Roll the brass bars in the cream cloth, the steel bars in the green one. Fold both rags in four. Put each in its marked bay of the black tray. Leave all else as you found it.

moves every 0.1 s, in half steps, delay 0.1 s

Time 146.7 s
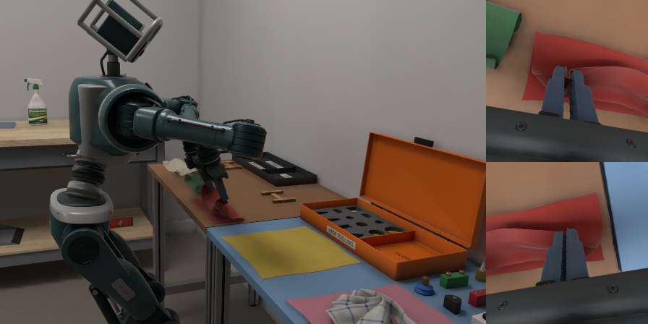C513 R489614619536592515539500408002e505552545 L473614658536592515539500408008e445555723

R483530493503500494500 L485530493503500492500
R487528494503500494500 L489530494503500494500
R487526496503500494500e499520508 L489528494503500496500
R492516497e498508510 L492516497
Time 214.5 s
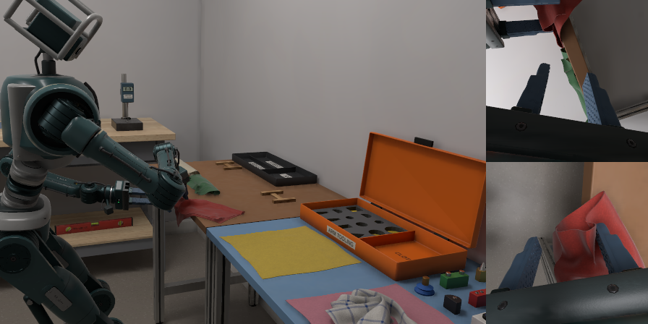C513 R448630652510595531573472562063e453588562 L424627664599509513486582556040e299604673

R501504496478494523500
R501504496478494525500
R500506498478496525500
R500506498478496525500
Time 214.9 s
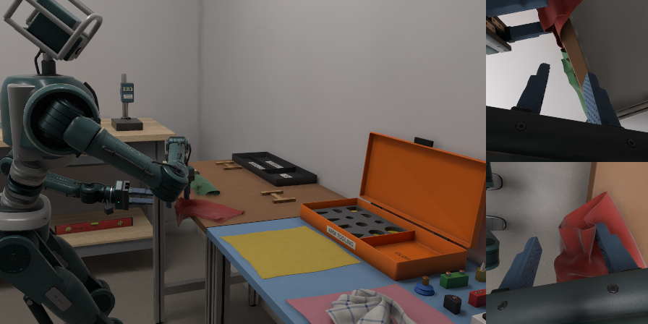C513 R448628652494598517574493567062e453584569 L424627664599508513486582556040e299604673

R501506496478496525500
R501506496480496523500
R500510498486498514500
hold
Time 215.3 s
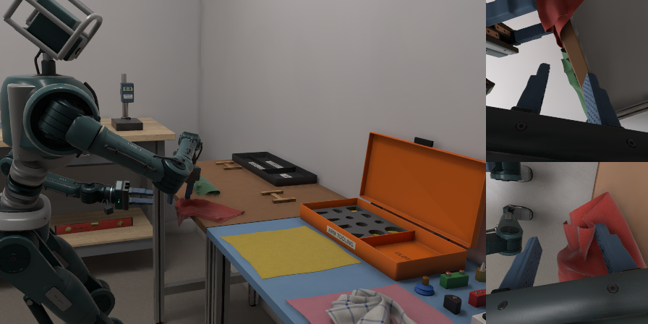C513 R448626652479598503571513569062e453581575 L424627664599508513486582556040e299604673

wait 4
R501512496
R501508496
hold
R504508499
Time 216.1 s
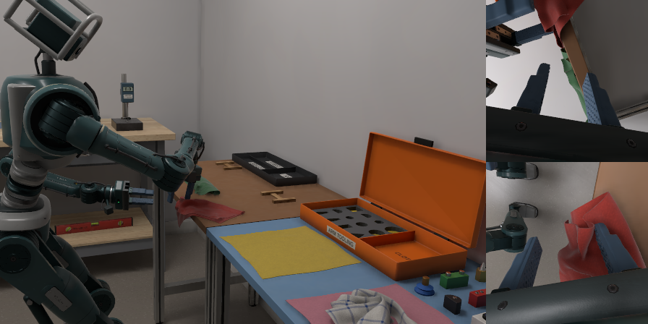C513 R448626652479598502571514569062e453581576 L424627664599509513486582556040e299604673

R512506502
R517508505
R519508505
R521510506
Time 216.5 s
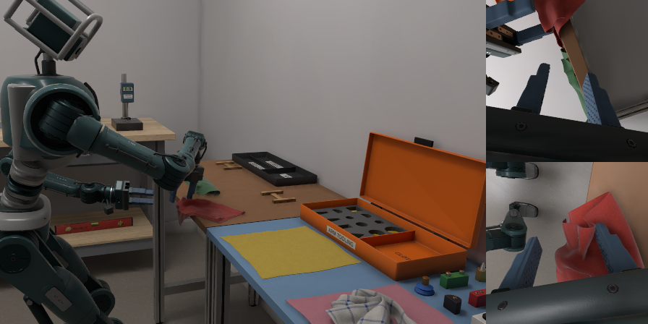C513 R450626652478598502571515569062e453580577 L424627664599509513486582556040e299604673

R521510506
R523510506
R523510506
R521510506
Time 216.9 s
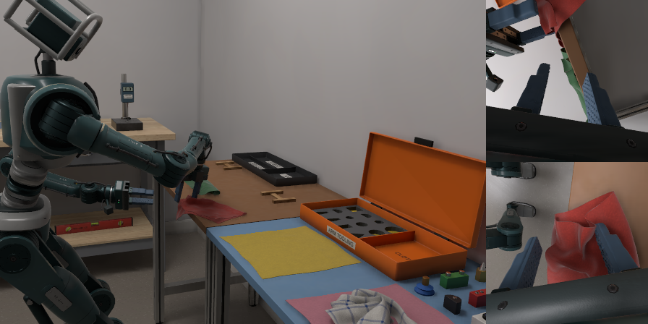C513 R455626654478598502571515569062e453578580 L424627664599509513486582556040e299604673

R521512506
R523510506
R523510506
R521510506
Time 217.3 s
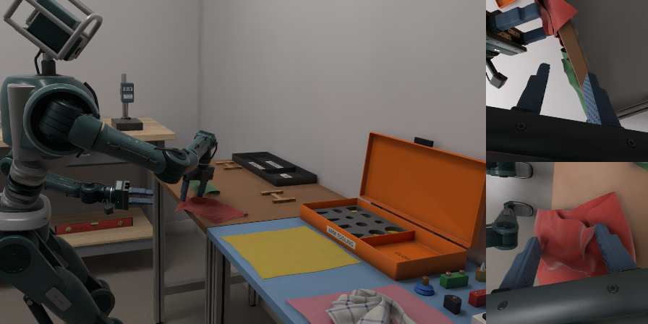C513 R459626656478598502571515569062e453576582 L424627664599509513486582556040e299604673

R521512506
R523510506
R524510504
R521510506
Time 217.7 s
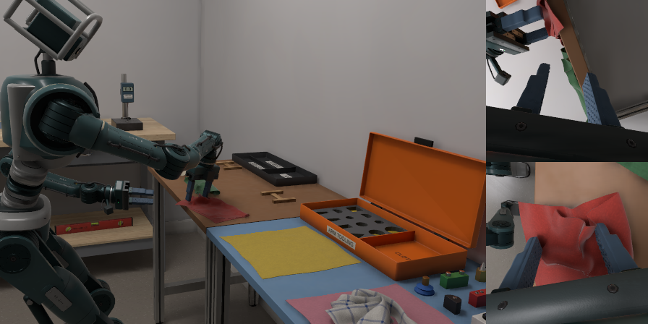C513 R464626658478598502571515569062e452574585 L424627664599508513486582556040e299604673

R521510506
R521512506
R522512504
R520510503
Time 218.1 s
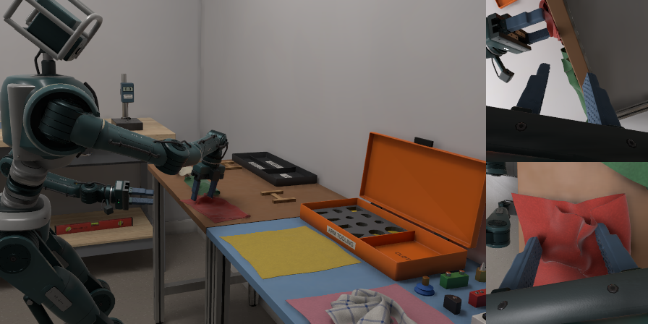C513 R468626660478598502571515569062e451571589 L424627664599508513486582556040e299604673

R512510502
hold
R503510496
hold
R500500500500500500500
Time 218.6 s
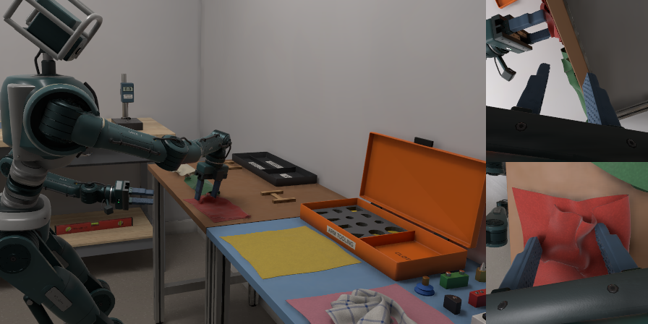C513 R470626660478598502571515569062e451570591 L424627664599508513486582556040e299604673

R500492498498502498500
R502484498494504497497
R502474500495506495500
R501474504497508493497
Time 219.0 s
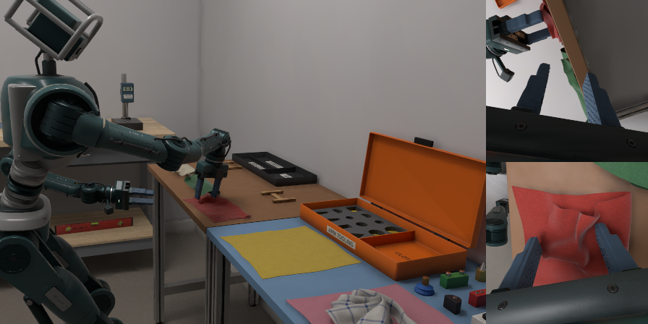C513 R470623660480598500573514567060e451569591 L424627664599509513485582556040e299604673

R505484509498514489500
R508492515498522486495
R507496519498524486500
R509500518496524485496
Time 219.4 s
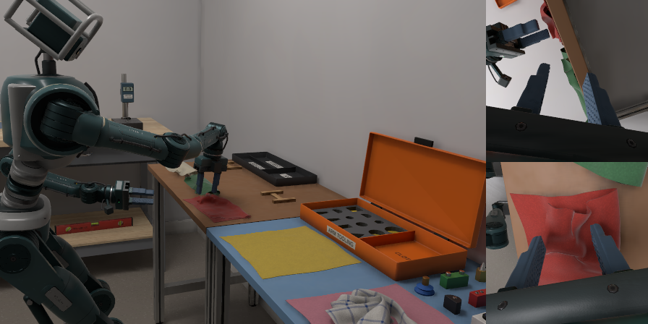C513 R472620663489599501582508557052e451568592 L424627664599509513485582556040e299604673

R508504515496522485500
R504508513498518488500
R503516509
R501524504500502498500
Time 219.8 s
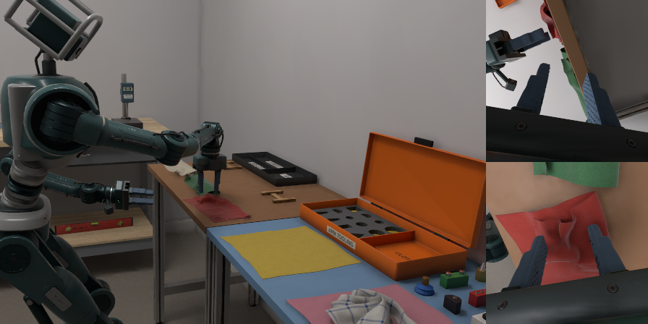C513 R473621666499600499590501544048e449568595 L424627664599509513485582556040e299604673

R500528500
R500524500
R500514500
hold
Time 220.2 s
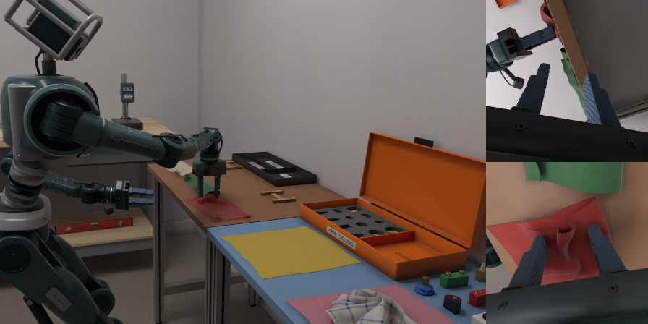C513 R473626666500600499590501544048e448569595 L424627664599509513485582556040e299604673

hold
hold
R500502500
R500504500
R500508500
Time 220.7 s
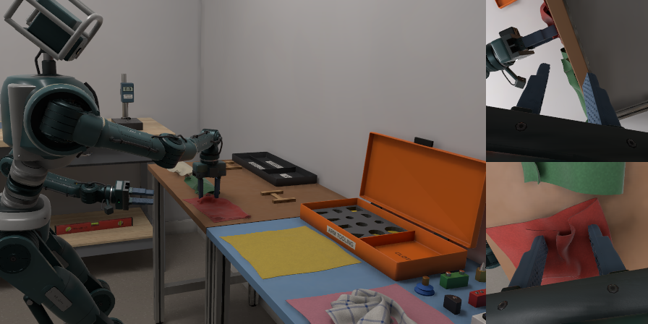C513 R473627666500600500590501544048e448570595 L424627664599509513485582556040e299604673

R500508500
R500508500
hold
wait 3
R500508500500500500505
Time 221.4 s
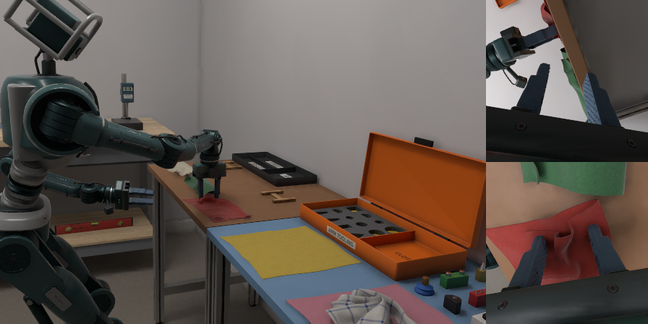C513 R473627666500600500590501544048e447570595 L424627664599509513486582556040e299604673

R498508500
R496506497500500500506
R495506495
R495506495498502500505
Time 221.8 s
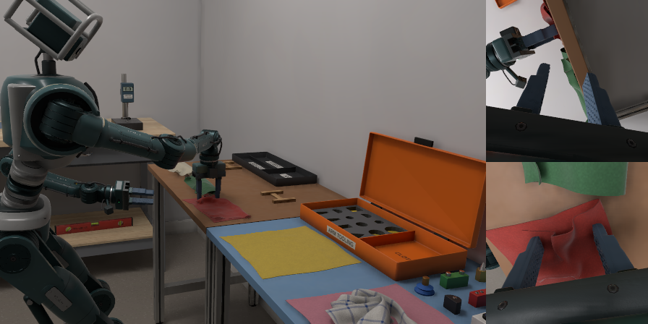C513 R473627666500600500590500544058e448570595 L424627664599509513486582556040e299604673

R494506497
R494508497500500500506
R492508497
R495508495500500502505
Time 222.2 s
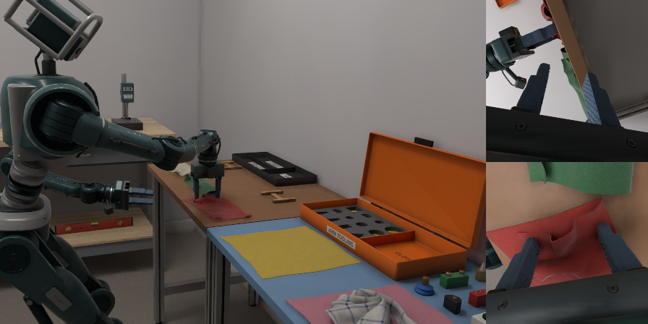C513 R471627665500600500590500543068e448571594 L424627664599509513486582556040e299604673

R495508495
R495508495500500500506
R493508495
R493508495498500500505
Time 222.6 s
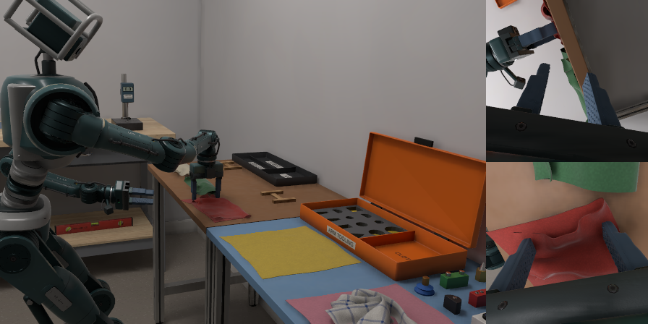C513 R470627665500600500590500543078e449572592 L424627664599509513486582556040e299604673

hold
R494508497500500500506
R493508495
R493508495500500500506
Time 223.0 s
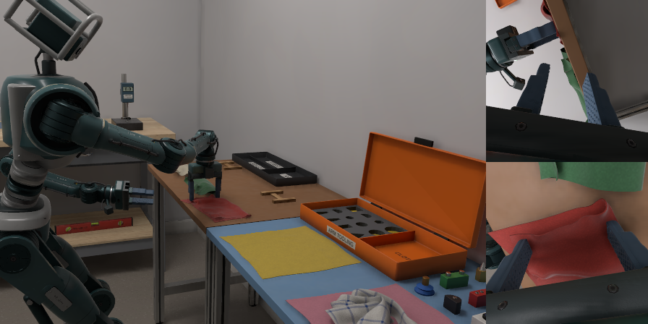C513 R469627664500600500590500543087e449573592 L424627664599509513486582556040e299604673

R495508495
R494508497500500500506
R494508497
R494508497
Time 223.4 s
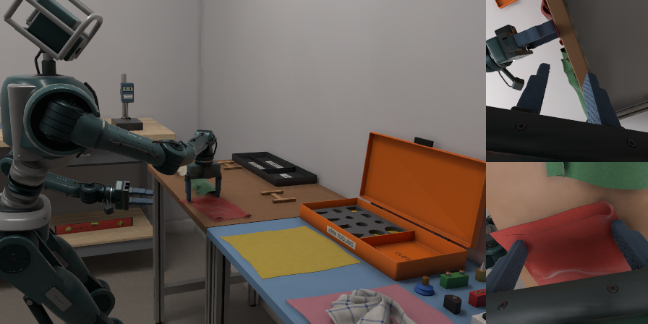C513 R468627664500600500590500543097e449573591 L424627664599509513486582556040e299604673

R494508497
hold
R498508498
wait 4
R498508498
R493508495
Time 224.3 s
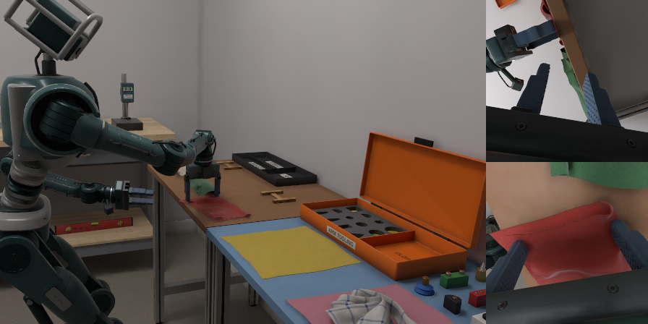C513 R467627664500600500590500543097e449574590 L424627664599509513486582556040e299604673

R489508492
R487508490
R487506490
R487508490
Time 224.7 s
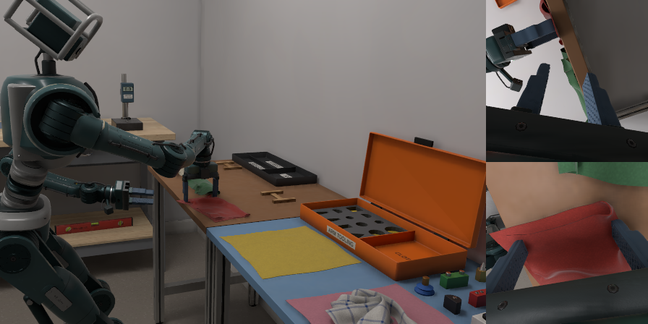C513 R465627662500600500590500543098e450575588 L424627664599509513486582556040e299604673

R487508490
R487506490
R487506490
R487508490
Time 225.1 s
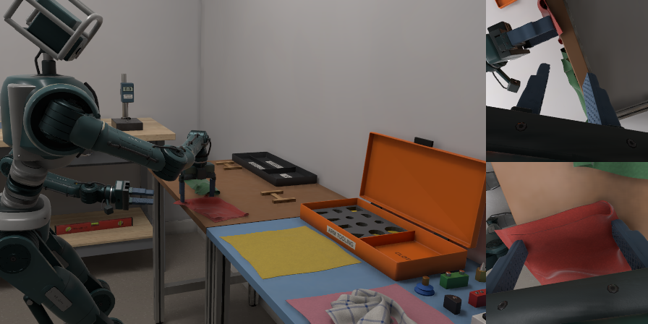C513 R463627661500600500590500543098e450577586 L424627664599509513486582556040e299604673

R489508492
R493506493498500502500
R497506495
hold
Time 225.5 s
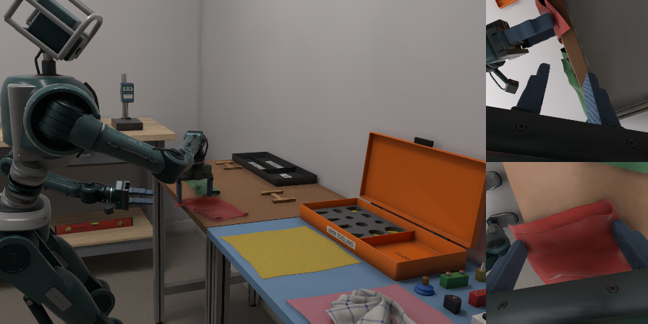C513 R461628659500600500590500543098e451578585 L424627664599509513486582556040e299604673

hold
R498490500498500502497
R498478498
R500472500500500502500
R502474502500500502486
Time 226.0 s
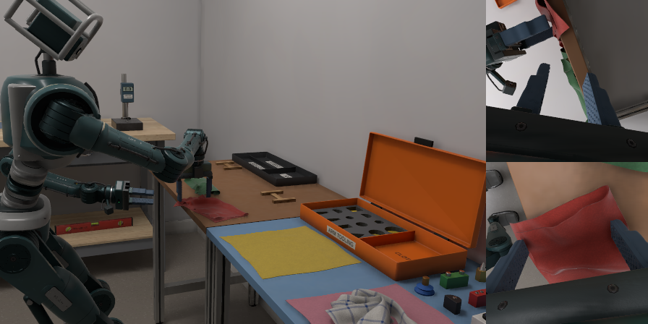C513 R461625659500600499590500543095e451577585 L424627664599509513485582556040e299604673

R507480507500496502500
R513488510500492502480
R516490513500490500500
R518490515500490500479
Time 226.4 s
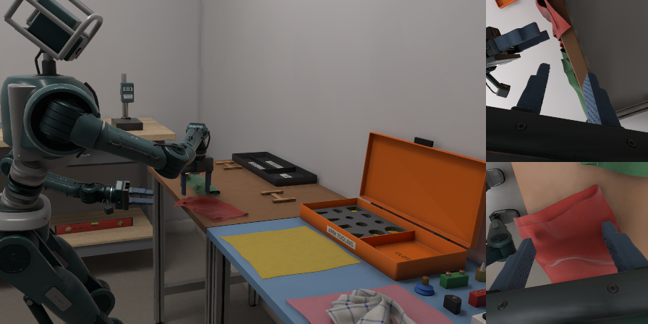C513 R463621661499600499588502547068e451573588 L424627664599509513485582556040e299604673

R518492515500490500500
R518492515500490498478
R516492515500490498500
R516492513500490500500
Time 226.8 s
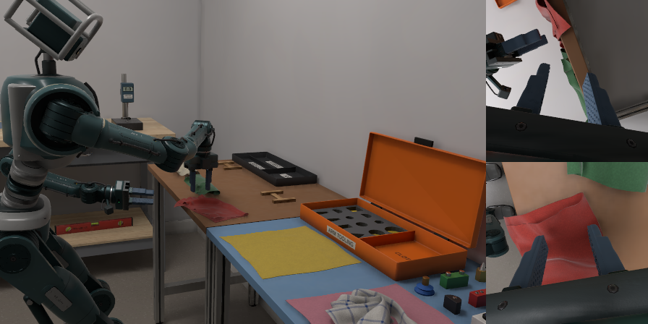C513 R467619664499600499584501554038e450570592 L424627664599509513485582556040e299604673

R511496508
R504500503
hold
hold
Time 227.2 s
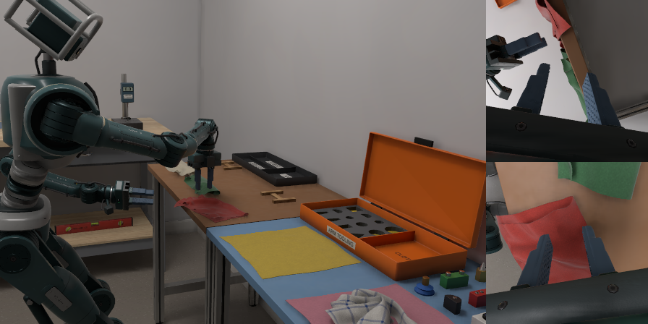C513 R468618666499600499582502557036e450568593 L424627664599509513485582556040e299604673

R500500500 Le503500509
Le508498526
Le512496536
L505500497494498499503e515500531
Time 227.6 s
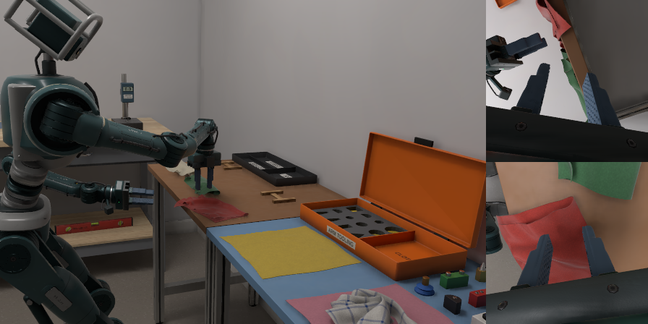C513 R468618666499600499582501557036e450568593 L424627664599509513485582556040e301603677

L512502488484496497500e519510509
L513504484482496497500e520514503
Le524506528
L502500498498498500500e528496551
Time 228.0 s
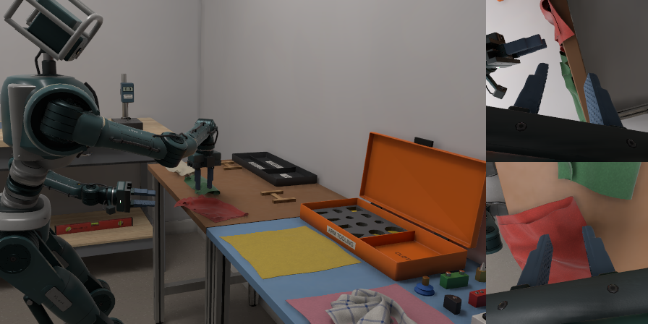C513 R468618666499600499582501557036e450569593 L426627661599508515485587547043e305605681

Le531492556
L500500498e534490554
L500500498500500500503e534490550
L505500495492498499500e528500525
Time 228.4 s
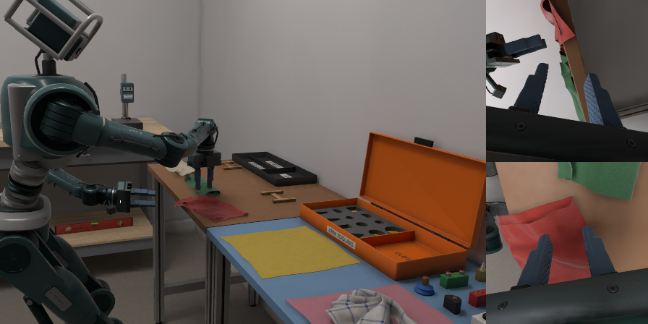C513 R468618666499600499582501557036e450568593 L426627661598508516485587547045e313603693

L512502486482496497500e525514498
L512502486484496497500e528512503
L507502493492498499500e531502521
L502500498e533494534
